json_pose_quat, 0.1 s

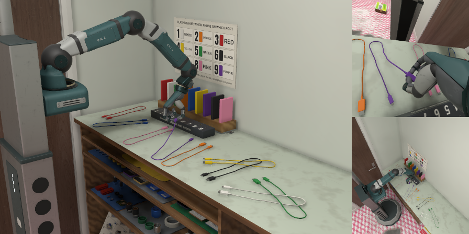R 557 -81 88, 4 -36 -93, -80 55 -24, 5, tips 18 33 106, 18 60 108, 6 45 63. Base. Camera -550 -1573 732, 56 76 -32, 80 -60 -1
{"arm": {"position": [0.557, -0.081, 0.088], "rotation": [0.066, 0.445, -0.877, 0.170], "gripper": 0.005, "thumb": [0.018, 0.033, 0.106], "index": [0.018, 0.060, 0.108], "middle": [0.006, 0.045, 0.063]}, "base": [0.000, 0.000, 0.000]}

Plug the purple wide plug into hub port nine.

{"arm": {"position": [0.554, -0.086, 0.098], "rotation": [0.065, 0.379, -0.900, 0.207], "gripper": 0.000, "thumb": [0.018, 0.037, 0.104], "index": [0.019, 0.055, 0.106], "middle": [0.007, 0.046, 0.062]}}
